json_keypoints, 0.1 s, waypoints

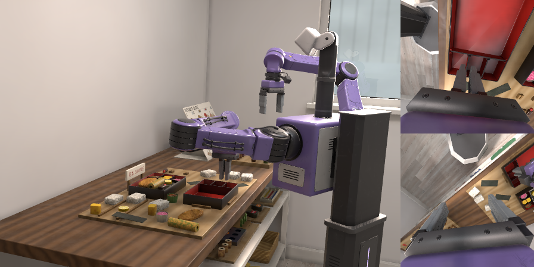R 351 -76 326, 0 0 -100, 0 100 0, 94. L 347 181 83, 0 0 -100, 88 48 0, 12. Base. Camera -885 1413 542, 74 -66 -17, -66 -75 4
{"right": {"points": [351.0, -75.9, 446.0, 351.0, -132.9, 326.0, 351.0, -18.9, 326.0]}, "left": {"points": [347.2, 181.2, 202.6, 361.0, 188.6, 82.6, 333.1, 173.4, 82.6]}, "base": [0.0, 0.0, 0.000]}

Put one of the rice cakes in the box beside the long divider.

{"right": {"points": [351.2, -75.5, 445.8, 351.2, -132.5, 325.8, 351.3, -18.5, 325.8]}, "left": {"points": [345.4, 181.5, 202.7, 359.8, 188.9, 82.7, 332.0, 173.8, 82.6]}, "base": [0.0, 0.0, 0.157]}
